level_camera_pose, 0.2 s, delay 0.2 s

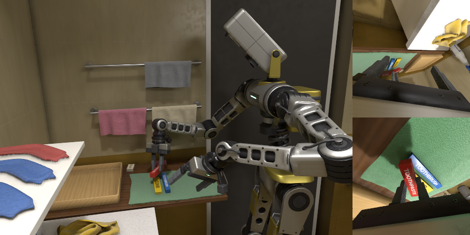R -108 505 1116, -9 97 -24, 93 -1 -36, 26. L 21 417 783, -61 70 37, -78 -46 -42, 110. Base. Camera 571, -1 23 97, 100 3 0
R473626529491597476593499464026 L505604446439570537422454458110 B500500500

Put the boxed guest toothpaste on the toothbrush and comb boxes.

R472627524498597474600500491020
